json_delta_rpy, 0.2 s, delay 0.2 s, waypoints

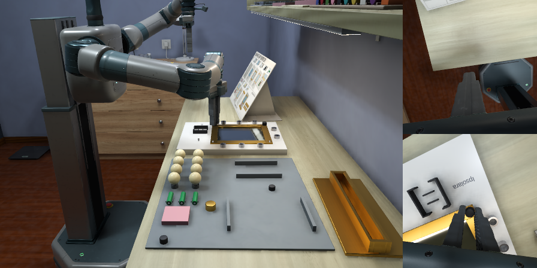R 530 -48 46, -1 0 -100, 54 84 -1, 18. L 402 340 301, 0 0 -100, 0 -100 0, 0. Base. Camera 557 -1406 512, -6 93 -36, 100 5 -3

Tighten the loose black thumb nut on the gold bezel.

{"right": {"position": {"x": 0.2, "y": -0.2, "z": 0.0}, "rotation": {"roll": 0.1, "pitch": -0.6, "yaw": 2.4}, "grip": 0.23}, "left": {"position": {"x": 0.2, "y": -0.3, "z": 0.0}, "rotation": {"roll": 0.1, "pitch": 0.0, "yaw": 0.0}}, "base": {"forward": 0.0, "left": -0.5, "turn_left": 0.0}}
